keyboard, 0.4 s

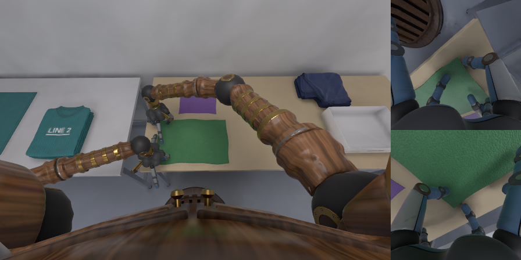R -216 887 517, 3 100 -2, -99 3 -12, 48, tips 0 -34 178, 145 0 158, 0 34 178, -146 0 157. L -220 886 271, 2 100 8, -99 3 -12, 51, tips 0 35 178, 146 0 158, 0 -35 178, -145 0 158. Base. Camera 1705, 0 88 47, 100 0 0

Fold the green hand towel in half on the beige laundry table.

R> d6 w1 x28 thumb 0 12 -5 index -12 0 10 middle 0 -15 -6 ring 13 0 10 L> d5 w1 x28 thumb 0 -10 -4 index -12 0 9 middle 0 13 -6 ring 12 0 10
